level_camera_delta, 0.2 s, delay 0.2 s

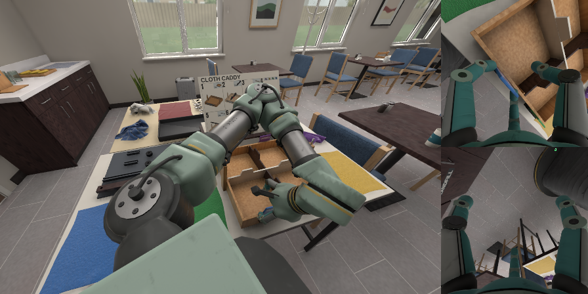R 478 301 -265, 0 100 0, -53 0 85, 142, tips 0 -82 147, 71 41 147, -71 41 147. L 157 445 246, -13 89 43, -25 -45 86, 67, tips 0 41 146, 37 -22 147, -35 -21 147. Base. Head 58 40. Camera 542, 0 64 77, 100 0 0

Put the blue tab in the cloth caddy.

R500500500500500500500 L502504501500500500485t500500500i486500498m513503497 B500500500
